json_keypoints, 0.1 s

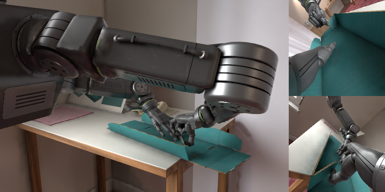R 444 -269 782, 13 32 -94, 35 87 34, 29, tips 13 10 91, 13 68 91, 5 37 62, -8 34 55, -18 33 50. L 543 -146 727, 8 -6 -100, 21 98 -4, 25, tips 46 -87 62, 22 -121 81, 4 -129 85, -15 -121 82, -33 -103 72. Base. Camera -263 -597 1082, 82 53 -20, 54 -84 -1
{"right": {"points": [428.5, -306.8, 895.1, 435.1, -290.1, 773.9, 452.3, -247.2, 790.8], "thumb": [13.3, 10.4, 90.6], "index": [12.9, 67.9, 91.4], "middle": [5.3, 36.7, 62.0], "ring": [-8.4, 33.5, 55.2], "little": [-18.2, 32.9, 50.1]}, "left": {"points": [533.7, -138.6, 846.1, 547.8, -123.8, 725.7, 538.4, -168.2, 727.7], "thumb": [46.3, -87.1, 62.4], "index": [22.3, -121.1, 80.8], "middle": [3.6, -129.2, 85.2], "ring": [-14.7, -121.3, 82.3], "little": [-33.1, -102.9, 72.3]}, "base": [0.0, 0.0, 0.000]}

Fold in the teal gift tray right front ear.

{"right": {"points": [429.7, -309.7, 895.2, 436.2, -292.8, 774.0, 453.5, -250.0, 790.9], "thumb": [13.6, 10.3, 90.6], "index": [12.7, 68.2, 91.7], "middle": [5.3, 36.7, 61.4], "ring": [-8.5, 33.6, 54.5], "little": [-18.0, 32.9, 50.2]}, "left": {"points": [532.4, -140.9, 839.2, 545.5, -128.0, 719.6, 538.9, -157.9, 719.6], "thumb": [46.4, -87.1, 62.4], "index": [22.3, -120.3, 80.8], "middle": [8.7, -107.3, 102.6], "ring": [-14.7, -121.2, 82.3], "little": [-33.2, -103.3, 71.0]}, "base": [0.0, -0.1, 0.000]}
